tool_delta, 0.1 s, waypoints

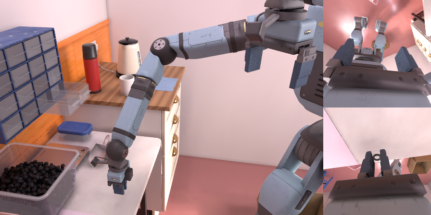R -158 746 789, -1 100 0, 21 0 98, 16. L 219 190 518, 0 100 0, -55 0 83, 94. Camera 1529, 0 46 89, 100 1 0

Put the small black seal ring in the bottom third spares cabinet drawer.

R547541369499499500484 L500500500
